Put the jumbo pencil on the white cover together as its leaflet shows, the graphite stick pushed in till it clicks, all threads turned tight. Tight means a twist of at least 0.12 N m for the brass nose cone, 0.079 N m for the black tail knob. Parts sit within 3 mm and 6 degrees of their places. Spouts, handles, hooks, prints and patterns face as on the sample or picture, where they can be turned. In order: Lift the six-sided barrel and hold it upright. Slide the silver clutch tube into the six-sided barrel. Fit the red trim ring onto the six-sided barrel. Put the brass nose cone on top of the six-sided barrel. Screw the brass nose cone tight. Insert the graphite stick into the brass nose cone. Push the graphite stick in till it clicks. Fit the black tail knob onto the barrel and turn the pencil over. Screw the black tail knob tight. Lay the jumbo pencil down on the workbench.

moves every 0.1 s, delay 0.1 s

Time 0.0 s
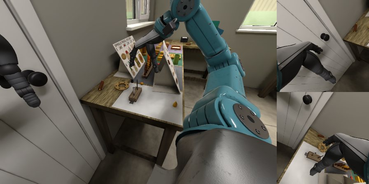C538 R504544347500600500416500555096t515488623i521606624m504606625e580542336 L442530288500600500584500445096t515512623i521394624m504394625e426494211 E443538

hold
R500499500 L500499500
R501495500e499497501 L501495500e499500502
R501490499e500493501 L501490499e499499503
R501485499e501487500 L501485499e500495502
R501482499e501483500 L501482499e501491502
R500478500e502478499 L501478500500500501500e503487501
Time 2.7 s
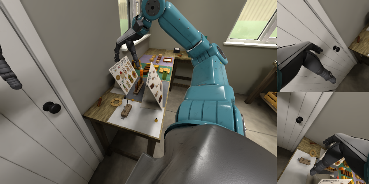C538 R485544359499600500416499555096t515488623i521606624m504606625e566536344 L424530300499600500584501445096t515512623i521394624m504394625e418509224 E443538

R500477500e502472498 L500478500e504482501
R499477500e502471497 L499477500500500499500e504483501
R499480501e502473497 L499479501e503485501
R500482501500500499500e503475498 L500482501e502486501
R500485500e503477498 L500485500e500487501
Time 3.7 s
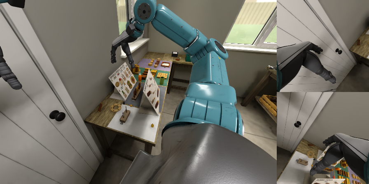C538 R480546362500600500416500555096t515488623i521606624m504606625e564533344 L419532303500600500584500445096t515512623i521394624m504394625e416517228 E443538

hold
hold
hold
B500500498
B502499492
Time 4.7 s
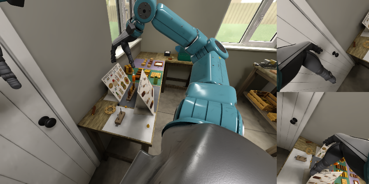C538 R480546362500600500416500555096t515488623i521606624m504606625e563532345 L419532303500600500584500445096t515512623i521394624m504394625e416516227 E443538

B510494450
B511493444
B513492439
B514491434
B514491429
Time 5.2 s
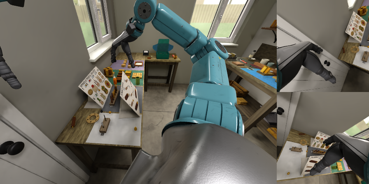C538 R480546362500600500416500555096t515488623i521606624m504606625e562533345 L419532303500600500584500445096t515512623i521394624m504394625e416516225 E443538

B515491426
B515490423
B516490421
B516490419
B516490418
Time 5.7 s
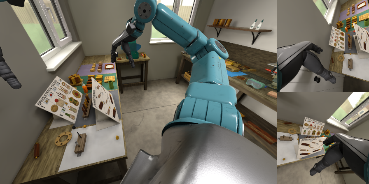C538 R480546362500600500416500555096t515488623i521606624m504606625e561533345 L419532303500600500584500445096t515512623i521394624m504394625e416516225 E443538

B516489418
R501500500 B517489419
B517490420
B516490421
B515491424
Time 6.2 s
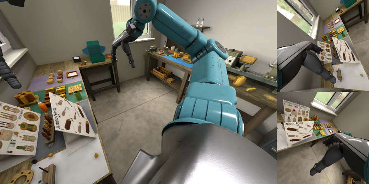C538 R481546362500600500416500555096t515488623i521606624m504606625e561533345 L419532303500600500584500445096t515512623i521394624m504394625e416516225 E443538

B514491428
B513491432
B513492436
B512493441
B511494447
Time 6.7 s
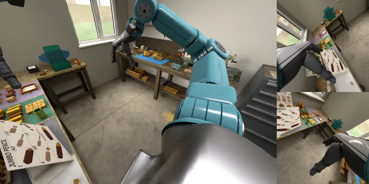C538 R480546362500600500416500555096t515488623i521606624m504606625e562533345 L419532303500600500584500445096t515512623i521394624m504394625e416516225 E443538

B510494453
B508495459
B507496466
B506497473
B504498480
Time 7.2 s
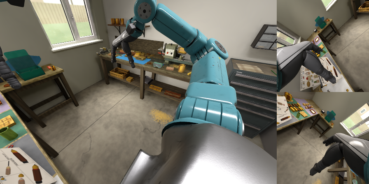C538 R480546362500600500416500555096t515488623i521606624m504606625e564533344 L419532303500600500584500445096t515512623i521394624m504394625e416516228 E443538

B502499488
hold
hold
hold
hold
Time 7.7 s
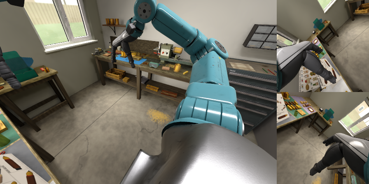C538 R480546362500600500416500555096t515488623i521606624m504606625e565533344 L419532303500600500584500445096t515512623i521394624m504394625e416516229 E443538

hold
E502500
E514503
E538507
E569513
E600519
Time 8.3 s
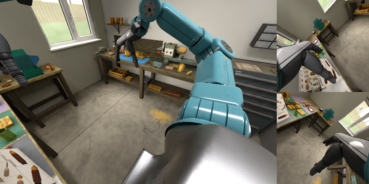C538 R488546363500600500419500559096t515488623i521606624m504606625e571532340 L423531307500600500580500440096t515512623i521394624m504394625e416516233 E446538

E626524
E644527
E653528
E653528
E644527
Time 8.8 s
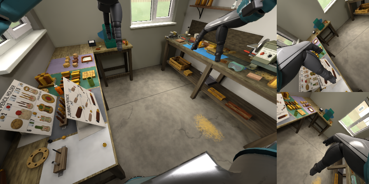C545 R574543341500600500474500596096t515488623i521606624m504606625e626529272 L489529337500600500526500403096t515512623i521394624m504394625e437513284 E485545

E626524
E600519
E568513
hold
hold
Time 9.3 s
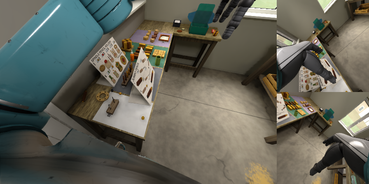C552 R627540273500600500537500593096t515488623i521606624m504606625e626527187 L557526322500600500462500407096t515512623i521394624m504394625e484511310 E522552

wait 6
Li501500500
Li502500500m501500500
Lm502500500
Li502500500
hold
hold
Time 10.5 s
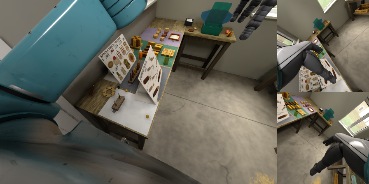C553 R629540266500600500542500591096t515488623i521606624m504606625e623527180 L562526318500600500457500410096t515512623i524395624m506394625e488511311 E525553

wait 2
L491505501500497500500t500496501i500508501m500505500e492499506
L481511503500494500500t500490501i500514501m500511500e484496511
L469518506501490501500t500489501i500514500m500512500e472495516
L461523507501487501500t500487500i500511500m500512500e465490516
L456526508500485501500t500488500i500512500m500512500e461487514
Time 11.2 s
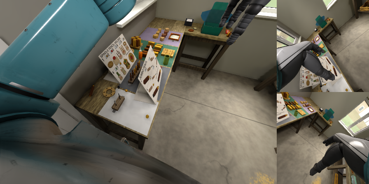C553 R629540266500600500542500591096t515488623i521606624m504606625e623527180 L555530320500600501465500406083t515503624i524408625m506403625e481509315 E525553

L454527508500485502500t500488500i500513500m500512500e460485510
L453527508500485502500t500487500i500511500m500512500e461484506
L453527508500485502500t500489500i500505500m500510500e462482502
L454527508500484502500t500497500i500502500m500505500e465480497
L454528508501484502500t500498500i500501500m500503500e468482495
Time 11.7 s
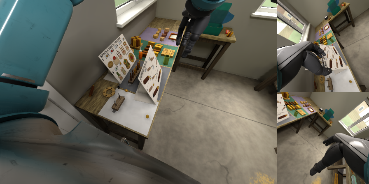C553 R629540266500600500542500591096t515488623i521606624m504606625e623527180 L531545324498600501491501400048t515485624i524424625m506421625e460502320 E525553

L454528508501485501500t500499500i500502500e470492499
L454527508500485501500t500488498i499507499m500506498e471497500
L453527508500484502500t500498500i500501500m500501500e473498500
L453527508501484502500i500498500e475503502
L454527507501485502500e474509505
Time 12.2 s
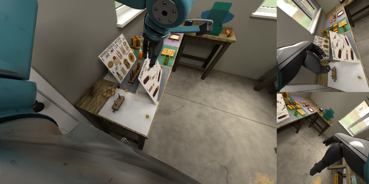C553 R629540266500600500542500591096t515488623i521606624m504606625e623527180 L506559328495600501520502402035t515477624i523428625m506427624e444497319 E525553

L454528508500485502500e473514506
L454528508500485502500e473516505
L454528509501485502500e472517504
L454528509501485502500e471519503
L455528510501484502500e471520502
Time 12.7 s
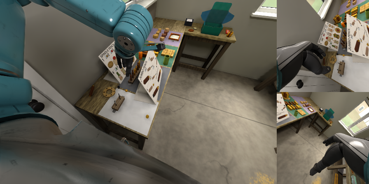C553 R629540266500600500542500591096t515488623i521606624m504606625e623527180 L482574332492600500546504411042t515481624i524425625m506425625e429504322 E525553

L456530511501484502500e471521501
L457531512501484501500e471527500
L458531514501485501500
L458532515501484502500
L460533516501484502500
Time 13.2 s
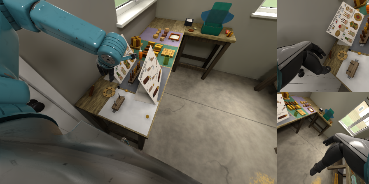C553 R629540266500600500542500591096t515488623i521606624m504606625e623527180 L458590338490600499569506428042t515481624i524425625m506425625e414517322 E525553

L461534517501485502500
L462534519501485501500e481528494
L463535520502485501500e483530495
Re500500499 L465536521502485501500e488530496
L466536522501485502500e494525498
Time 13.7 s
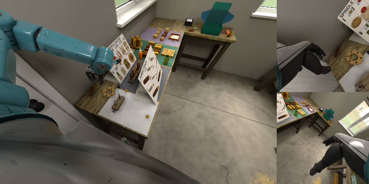C553 R629540266500600500542500591096t515488623i521606624m504606625e623527180 L438608348488599497586509450042t515481624i524425625m506425625e403531319 E525553

L466536523501484502500e499522500
L467536524501485501500e503521502
L467536523502485501500e507520504
L467537522502485501500
L468537522501485501500
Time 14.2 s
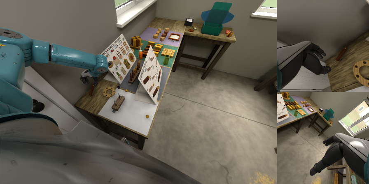C553 R629540266500600500542500591096t515488623i521606624m504606625e623527180 L419627360486599495597512477042t515481624i524425625m506425625e403543320 E525553

L470538521501485501500
L476539517501490501500
L482539512501495501500
L489532507
L494524504
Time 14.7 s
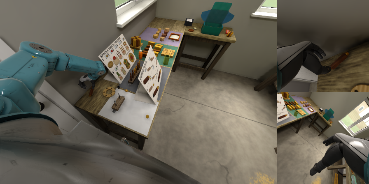C553 R629540266500600500542500591096t515488623i521606624m504606625e623527180 L405648369486599492599514498042t515481624i524425625m506425625e413556323 E525553

L498513502
hold
hold
hold
hold
L500508499501498499500t500495500i500505500m500505500
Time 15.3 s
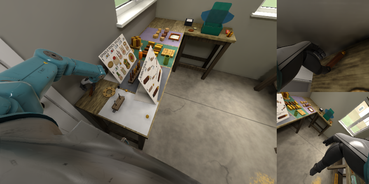C553 R629540266500600500542500591096t515488623i521606624m504606625e623527180 L404654370486599493599514498042t515481624i524425625m506425625e416561323 E525553

L501516498501497499500
L501519498500497500500t500495500m501505500
L501517499t500496500i500505500m501505500
L501511500t500496500m500505500
Lt500496500i500505500m500505500
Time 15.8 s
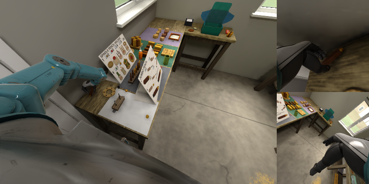C553 R629540266500600500542500591096t515488623i521606624m504606625e623527180 L404661369486599493599514502031t515476624i524430625m507431625e421567323 E525553

Lt500496500i500505500m500505500
Lt500495500i500505500m500505500
Lt500495500i500505500m500505500
Lt499495500i500505500m500505500
Lt499500500i500499500m500505500
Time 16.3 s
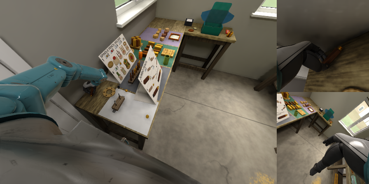C553 R629540266500600500542500591096t515488623i521606624m504606625e623527180 L404662370486599493599514502017t516470625i524437625m507439625e422568323 E525553

Lt500495498i500502499m500502499
Lt501492498i499503499m500502498
Lt501490498i499505499m500503498
Lt501492498
hold
Lm499504498
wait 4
Lt500496499i500502499m500502499
Lt500499500i500499500m500500501
Lt500501500m500499500
Lt500502500i500498500m500498500
Lt500502500i500498500m500497499
Lt500503500i500497500m500497500
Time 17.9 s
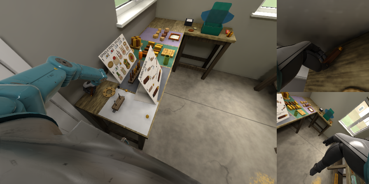C553 R629540266500600500542500591096t515488623i521606624m504606625e623527180 L404662370486599493599514502017t515470625i524437626m506439625e422568323 E525553

Lt500508500i500493500m500491500
Lt500506500
hold
Li500498500
hold
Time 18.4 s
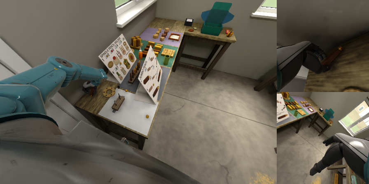C553 R629540266500600500542500591096t515488623i521606624m504606625e623527180 L404662370486599493599514502032t515477625i524430625m506429625e422568323 E525553

hold
L500501500500499500500
L499502500500497500500
L499503500500497500500
L500504500500498500500
L500505499
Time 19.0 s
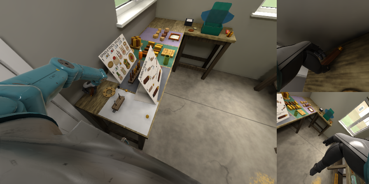C553 R629540266500600500542500591096t515488623i521606624m504606625e623527180 L404663370487599493599514505033t515477624i524429625m506429625e423569322 E525553

L500505499
L500503500
hold
hold
Lt500497500i500503500m500503500
Lt500495500i500505500m500505500
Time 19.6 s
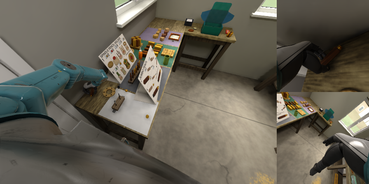C553 R629540266500600500542500591096t515488623i521606624m504606625e623527180 L404664370487599493599514505032t515476624i524429625m506429625e424571322 E525553

Li500505500
Lt501495500i500505500m500505500
Lt501495500i500506500m500505500
Lt501500500i500501500m500505500
Lt501495499i500503499m500501499
Lt502486496i499506498m500504498
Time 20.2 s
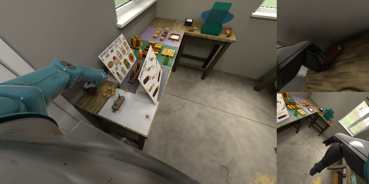C553 R629540266500600500542500591096t515488623i521606624m504606625e623527180 L404664370487599493599513505023t514474625i524435626m506436626e424571322 E525553

Lt503477493i498510497m500507496
Lt503477492i498511496m499509496
Lt502479493i498512496m499510496
hold
hold
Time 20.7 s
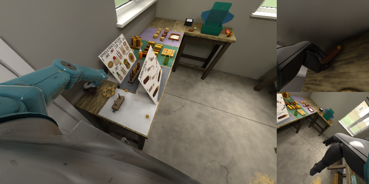C553 R629540266500600500542500591096t515488623i521606624m504606625e623527180 L404664369487599493599514505019t515470624i524436625m506436625e424571322 E525553

hold
Ri501500500
Ri502500500m501500500
Rm502500500
Rm502500500
hold
Ri501500500
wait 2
Rt500505501i500492501m500494500 L501492499e495489504
Rt500510501i500486501m500489500 L502482498
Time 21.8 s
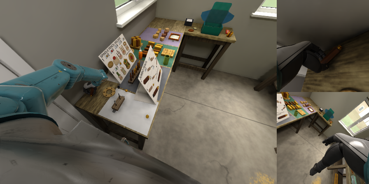C553 R629540266500600500542500591096t515488623i524605624m506606625e623527180 L404664369487599493599514505019t514470624i523436625m506436625e424571322 E525553

Rt500511501i500486501m500488500 L505474497500504499500
R499501500500500501500t500513500i500489500m500488500 L509472493500509498500
R496509503502500504500t500512500i500489500m500488500 L515474489502518495500e460471491
R491519507504500509500t500512500i500489500m500488500 L520478486503526492500
R485531511506499514500t500513500i500489500m500488500 L523479484503530490500
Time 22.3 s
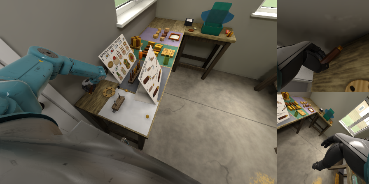C553 R628543267496600502542500591065t515506624i524584626m506587625e624529179 L409651366490599497599509487018t514469623i523436625m506437625e407554320 E525553

R480540514508499519500t500510500i500495500m500490500 L524481482503531490500
R478545517509499522500t500503500i500496500m500495500 L524481482503531490500
R477547517509499523500t500502500m500497500 L524481482503531490500
R477548517510499522500t500502500i500497500 L524481483503531490500
R476548517510499522500t501512499i499493499m500493499e494526492 L524481483503531490500
